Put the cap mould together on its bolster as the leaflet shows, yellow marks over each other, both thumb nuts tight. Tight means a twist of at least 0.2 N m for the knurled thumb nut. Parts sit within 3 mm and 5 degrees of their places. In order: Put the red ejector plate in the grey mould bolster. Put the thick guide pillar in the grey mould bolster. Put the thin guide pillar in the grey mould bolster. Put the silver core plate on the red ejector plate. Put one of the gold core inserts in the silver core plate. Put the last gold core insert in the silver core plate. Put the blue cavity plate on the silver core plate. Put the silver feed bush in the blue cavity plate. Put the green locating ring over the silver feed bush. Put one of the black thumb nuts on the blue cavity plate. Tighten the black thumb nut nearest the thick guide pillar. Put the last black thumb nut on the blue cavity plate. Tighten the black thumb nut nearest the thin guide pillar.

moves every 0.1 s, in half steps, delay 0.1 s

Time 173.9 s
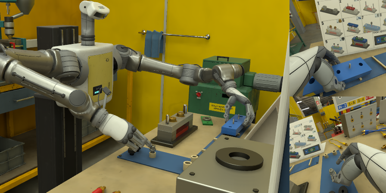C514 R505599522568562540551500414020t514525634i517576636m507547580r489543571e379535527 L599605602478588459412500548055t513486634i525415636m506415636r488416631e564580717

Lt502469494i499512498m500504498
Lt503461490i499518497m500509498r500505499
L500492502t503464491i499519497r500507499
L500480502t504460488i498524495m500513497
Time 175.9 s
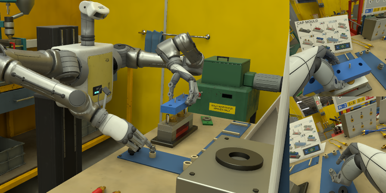C514 R505599522568562540551500414020t514525634i517576636m507547580r489543571e379535527 L537580580478588459412500548052t513484634i524416635m506415635r489415631e563561689

L497494504t502468492
Lt502468493
Lt502469493
L497496504t501469493i499516497
L496498507498502502500t501470493m500508498
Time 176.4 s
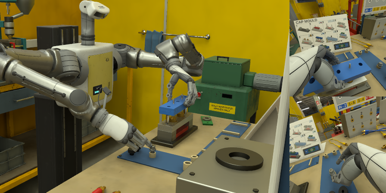C514 R505599522568562540551500414020t514525634i517576636m507547580r489543571e379534527 L536580580478588459412500548052t513484634i525416635m506415635r489415631e563562688

L496500507t501471493i499515497r499505499
L499502506t501471493
L499504504t501471493
L497506504t501471493
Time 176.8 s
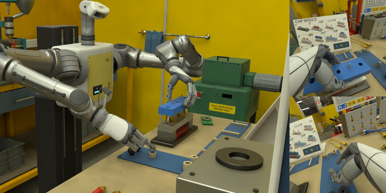C514 R505599522568562540551500414020t514525634i517576636m507547580r489543571e379534527 L536581581477588459413500549052t513484634i525416635m506415635r488415631e563563689

L499506504t501470493
L499506504t501470493
L499506504t501470493
L499506504t501470493
